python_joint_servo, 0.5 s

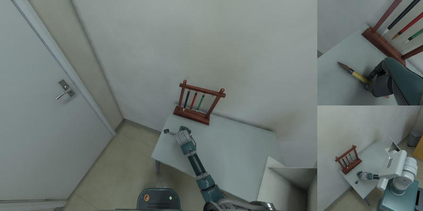R joints -3 14 -18 104 -14 -70 45, 467 -157 16, 0 -1 -100, 93 -37 0, 0, tips 15 37 125, 16 58 126, 6 43 68, -10 40 60, -21 40 55. Torso joints 826. Base. Camera 130 -2 745, 66 1 -75, 1 -100 0
arm.servo_j([-0.045, 0.237, -0.322, 1.809, -0.249, -1.220, 0.794])
arm.gripper.move(0.000)
arm.move_thumb(0.015, 0.037, 0.125)
arm.move_index(0.016, 0.058, 0.126)
arm.move_middle(0.006, 0.043, 0.068)
arm.move_ring(-0.010, 0.040, 0.060)
arm.move_little(-0.021, 0.040, 0.055)
torso.move(0.826)
base.move(0.000, 0.000, 0.000)

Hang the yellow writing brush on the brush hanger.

arm.servo_j([-0.027, 0.249, -0.367, 1.885, -0.318, -1.292, 0.741])
arm.move_thumb(0.016, 0.046, 0.122)
arm.move_index(0.018, 0.047, 0.123)
arm.move_middle(0.006, 0.044, 0.065)
arm.move_ring(-0.010, 0.042, 0.057)
arm.move_little(-0.021, 0.041, 0.053)
